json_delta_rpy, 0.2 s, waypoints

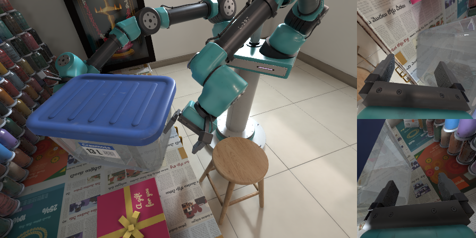R 951 -375 897, 69 55 -47, 53 -83 -19, 92. L 842 39 883, 48 -43 -76, 14 -82 55, 92. Camera 1108 238 1283, -57 -44 -70, -55 83 -8

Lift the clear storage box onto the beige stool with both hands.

{"right": {"position": {"x": 1.7, "y": 11.3, "z": -0.9}, "rotation": {"roll": 0.1, "pitch": 0.5, "yaw": 0.5}, "grip": 1.00}, "left": {"position": {"x": 3.4, "y": -11.7, "z": 0.0}, "rotation": {"roll": 0.0, "pitch": -0.1, "yaw": -0.1}, "grip": 1.00}}
